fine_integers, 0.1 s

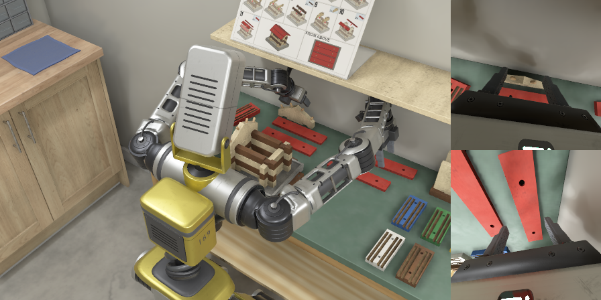R 622 -283 49, 2 -26 -97, 100 6 0, 75. L 666 89 100, 64 0 -77, -1 -100 0, 73. Base. Camera -650 -665 1198, 57 48 -66, 62 -79 -4
62204,-28308,4901,20118,21408,-2687,7467,66607,8922,9978,29521,-77,10692,7336,0,0,0

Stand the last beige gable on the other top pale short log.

62206,-28298,4902,20118,21408,-2686,7467,66592,9045,9004,29521,-73,10685,7336,-1,3,2
